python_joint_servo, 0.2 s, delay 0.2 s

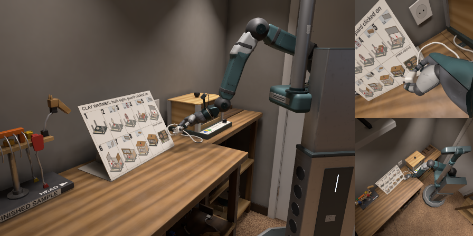R joints -87 58 105 -41 97, 67 652 99, -55 75 -37, 82 40 -41, 24, tips 17 23 123, 15 78 126, 6 45 63. Torso joints 778. Base. Camera -1062 800 471, 96 -12 -27, -12 -99 0
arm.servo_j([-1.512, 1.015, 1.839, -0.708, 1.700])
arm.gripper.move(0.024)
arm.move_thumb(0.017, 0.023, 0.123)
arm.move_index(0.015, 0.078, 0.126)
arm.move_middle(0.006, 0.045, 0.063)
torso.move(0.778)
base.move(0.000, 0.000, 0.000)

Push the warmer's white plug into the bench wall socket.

arm.servo_j([-1.454, 0.888, 1.891, -0.448, 2.094])
arm.gripper.move(0.010)
arm.move_thumb(0.017, 0.055, 0.112)
arm.move_index(0.022, 0.029, 0.105)
arm.move_middle(0.007, 0.045, 0.062)
